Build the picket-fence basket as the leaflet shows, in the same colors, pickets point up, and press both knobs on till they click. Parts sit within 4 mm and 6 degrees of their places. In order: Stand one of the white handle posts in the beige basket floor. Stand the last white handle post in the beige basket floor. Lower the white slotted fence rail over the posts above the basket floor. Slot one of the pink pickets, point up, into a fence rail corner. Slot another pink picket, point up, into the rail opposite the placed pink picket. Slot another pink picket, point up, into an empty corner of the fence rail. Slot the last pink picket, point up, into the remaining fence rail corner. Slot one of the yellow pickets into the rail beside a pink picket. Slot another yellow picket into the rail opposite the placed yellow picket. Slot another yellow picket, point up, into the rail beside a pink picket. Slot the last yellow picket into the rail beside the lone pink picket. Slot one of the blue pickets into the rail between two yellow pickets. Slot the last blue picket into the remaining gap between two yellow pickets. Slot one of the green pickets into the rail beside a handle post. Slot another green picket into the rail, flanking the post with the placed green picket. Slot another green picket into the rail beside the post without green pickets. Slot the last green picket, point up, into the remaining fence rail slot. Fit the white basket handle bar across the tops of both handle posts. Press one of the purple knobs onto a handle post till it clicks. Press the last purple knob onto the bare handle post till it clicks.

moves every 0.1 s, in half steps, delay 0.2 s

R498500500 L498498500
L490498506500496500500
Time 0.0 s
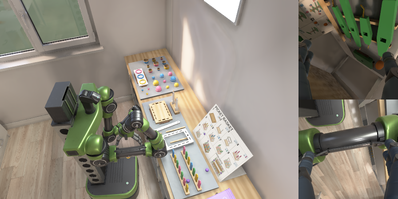C545 R450760415500600500600500504126t500425646i512574647m488574647e494786419 L464882593556554563421559520126t500575645i512426647m488426647e381871506

L478496514500490498500
L460494526502482496500
L442490539502476496500
L419488549502466496500
L399486555502458494500
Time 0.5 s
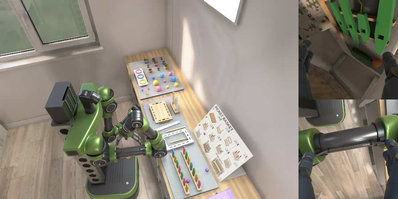C545 R450760415500600500600500504126t500425646i512574647m488574647e494786419 L461881595553554565421559516126t500575645i512426647m488426647e382871505

L383486557502450494500
L371484556504446492500
L369484548504444492500
L370484538504444492500
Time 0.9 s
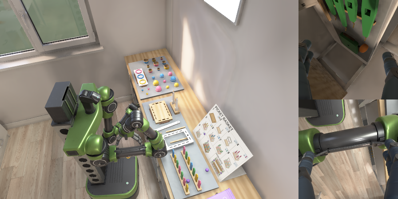C545 R450760415500600500600500504126t500425646i512574647m488574647e494786419 L446879604540551576421562499126t500575645i512426647m488426647e383870502

L384486527504444490500
L400486519502446490500
L424490511502446486500
L448492505500446484500
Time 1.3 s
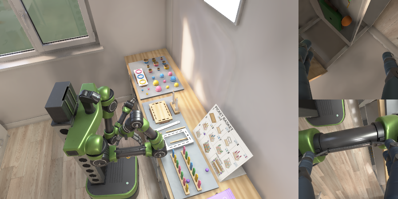C545 R450760415500600500600500504126t500425646i512574647m488574647e494786419 L424877612516548586428566476126t500575645i512426647m488426647e386870499

L470496498500456484500
L486498498500472490500
hold
hold
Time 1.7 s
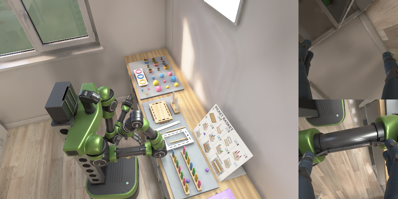C545 R450760415500600500600500504126t500425646i512574647m488574647e494786419 L413875613494548588445571457126t500575645i512426647m488426647e388871502

hold
hold
R498496498 L500496500
R498490498e500492498 L500490500e500492500
R498480498e500482498 L500480500e500482500
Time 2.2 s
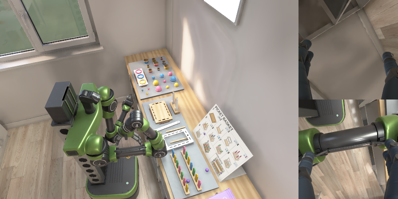C545 R450760415500600500600500504126t500425646i512574647m488574647e494786419 L412876613490548587448572454126t500575645i512426647m488426647e389871503

R498470500e500472500 L498468500e500468500
R498460500e500462500 L498458500e500458500
R498450500e500452500 L498448498e500450500
R498440498e500442500 L498440498e500448502
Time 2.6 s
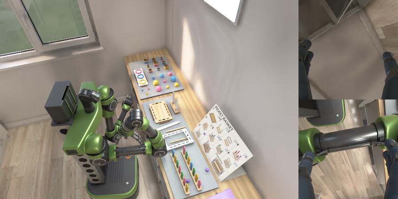C545 R450756415500600500600500504126t500425646i512574647m488574647e494781419 L412871613490548587448572454126t500575645i512426647m488426647e389867503

R498434498e500434500 L500434498e502448506
R498438498e500438500 L500438500e502448504
R498442500e500444500 L500442500e502446502
R498444500e500446500 L498444500e500446502
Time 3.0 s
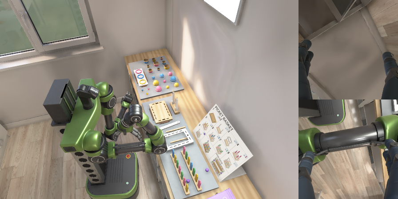C545 R450747415500600500600500504126t500425646i512574647m488574647e494774419 L412862613490548587448572454126t500575645i512426647m488426647e389861504

R498446500e500448500 L498446500e500446500
R498446498e500448500 L498446500e500446500
R498446498e500446500 L498444500e500446500
R498446498e500448500 L498446500e500446500
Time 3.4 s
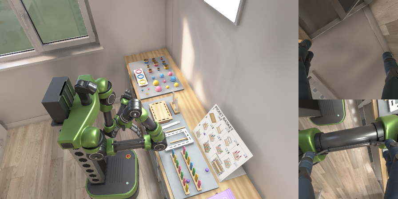C545 R450736415500600500600500504126t500425646i512574647m488574647e495762419 L412852613490548587448572454126t500575645i512426647m488426647e389849504

R496444500e500446500 L498444498e500446500
R496446500e500448500 L498446500e500446500
R498444500e500446500 L498444498e500446500
R498448498e500450500 L500446500e500446500
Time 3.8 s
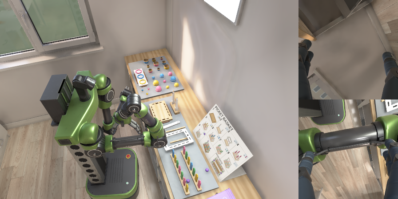C545 R450727415500600500600500504126t500425646i512574647m488574647e495752419 L412842613490548587448572454126t500575645i512426647m488426647e389840504

R498446498e500448500 L500444500e500446500
R498448498e500450500 L500446500e500446500
R498446500e500448500 L498446500e500446500
R498446500e500448500 L498446498e500446500
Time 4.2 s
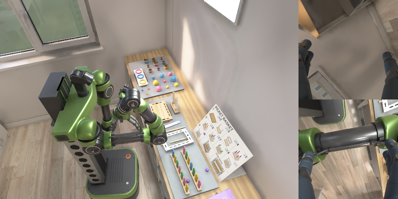C545 R450718415500600500600500504126t500425646i512574647m488574647e495744419 L412833613490548587448572454126t500575645i512426647m488426647e389831504

R498444500e500446500 L498444498e500446500
R498446498e500446500 L498446498e500446500
R496448498e500448498 L498448500e500446500
R496448498e500450498 L498448500e500446500
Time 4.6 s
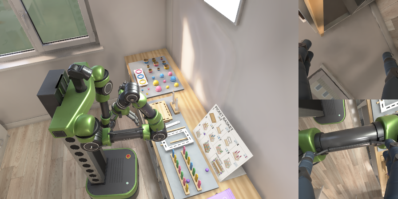C545 R450710415500600500600500504126t500425646i512574647m488574647e495737419 L412825613490548587448572454126t500575645i512426647m488426647e389824504

R498446498e500448500 L498444500e500446500
R498444500e500446500 L498444500e500446500
R498446500e500448500 L498446500e500446500
R498448500e500450500 L498448500e500446500
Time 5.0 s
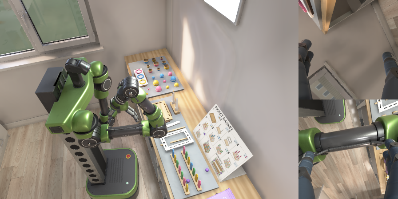C545 R450701415500600500600500504126t500425646i512574647m488574647e495728419 L412816613490548587448572454126t500575645i512426647m488426647e389815504

R498454498e500456500 L498454498e498446496
R498462498e500464498 L498462498e496450496
R496474498 L500474498e498464496
L500484500e498480498
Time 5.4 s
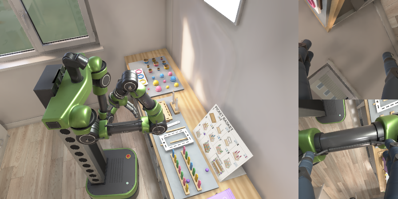C545 R450692415500600500600500504126t500425646i512574647m488574647e494718419 L412807613490548587448572454126t500575645i512426647m488426647e389804503

hold
R498496500 L498496500
hold
hold
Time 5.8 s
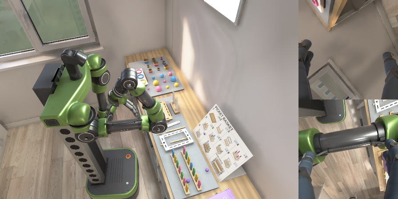C545 R450691415500600500600500504126t500425646i512574647m488574647e494716419 L412806613490548587448572454126t500575645i512426647m488426647e389801503

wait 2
R498496498 L498496500
R498488498e500490498 L498488500e500490502
R498478498e500480498 L498478500e500480502
R498466498e500468500 L498466498e500466500
R496456498e500458500 L498456498e500456500
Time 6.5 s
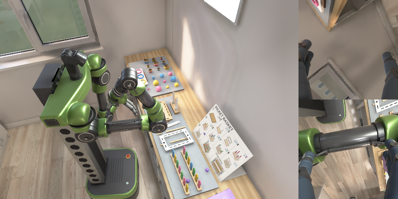C545 R450690415500600500600500504126t500425646i512574647m488574647e494715419 L412805613490548587448572454126t500575645i512426647m488426647e389801503

R496446500e500448500 L498446498e500450502
R496438500e500440500 L498436500e502448504
R498436500e500438500 L498434500e502448506
R498440498e500442500 L498438500e502448504
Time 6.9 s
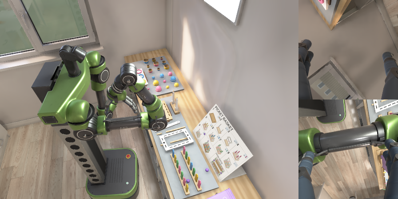C545 R450682415500600500600500504126t500425646i512574647m488574647e494706419 L412797613490548587448572454126t500575645i512426647m488426647e389792503

R498444498e500446500 L498444500e500448502
R498446498e500448500 L498446498e500448500
R498446498e500448500 L498446498e500448502
R496448500e500450500 L498448498e500448500
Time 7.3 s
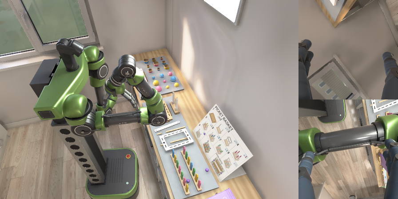C545 R450673415500600500600500504126t500425646i512574647m488574647e495698419 L412788613490548587448572454126t500575645i512426647m488426647e389786504

R496446500e500448500 L498446500e500448502
R496448500e500450500 L498448500e500448502
R498448498e500450500 L498448500e500448502
R498450498e500452498 L498450500e500448500
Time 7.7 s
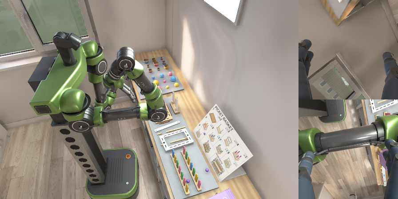C545 R450663415500600500600500504126t500425646i512574647m488574647e495687419 L412778613490548587448572454126t500575645i512426647m488426647e389775504

R498446498e500448498 L498446498e500448502
R498448498e500448500 L498446498e500448502
R496448498e500450500 L498446498e500448500
R496448498e500450500 L498446500e500448502
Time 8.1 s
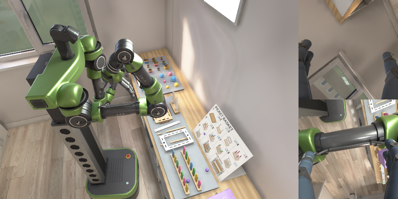C545 R450654415500600500600500504126t500425646i512574647m488574647e495678419 L412770613490548587448572454126t500575645i512426647m488426647e389766504

R496448500e500450500 L498448500e500448500
R498446500e500448500 L498446500e500448502
R498448500e500450500 L498448500e500448500
R498448498e500450500 L498448500e500448500
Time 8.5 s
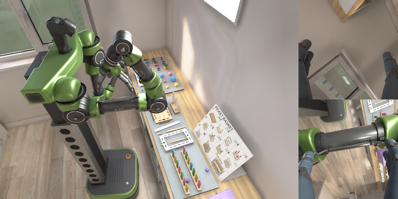C545 R450646415500600500600500504126t500425646i512574647m488574647e495670419 L412761613490548587448572454126t500575645i512426647m488426647e389757504

R496446498e500448500 L498446498e500448500
R496448498e500450500 L498448498e500448500
R496448498e500450500 L498446498e500448500
R498450498e500452500 L498448500e500448500
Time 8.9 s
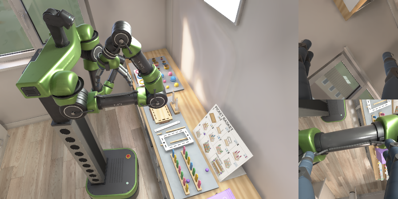C545 R450637415500600500600500504126t500425646i512574647m488574647e495661419 L412752613490548587448572454126t500575645i512426647m488426647e389749504

R498448498e500450500 L498446500e500448500
R498446498e500448500 L498446500e500448500
R496450500e500452500 L498450498e498446500
R496456500e500458500 L498458498e498446496
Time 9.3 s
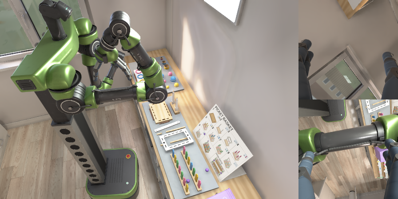C545 R450628415500600500600500504126t500425646i512574647m488574647e495652419 L412743613490548587448572454126t500575645i512426647m488426647e389740504

R496468500e498470500 L498468498e496454494
R498478498 L498478500e498470498
R498490498
hold
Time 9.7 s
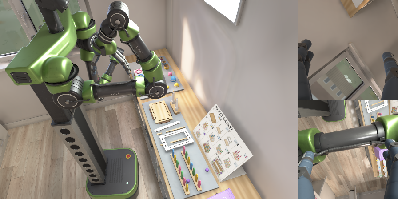C545 R450621415500600500600500504126t500425646i512574647m488574647e494646419 L412736613490548587448572454126t500575645i512426647m488426647e389732503

hold
L498498498
B504503508
B511510524
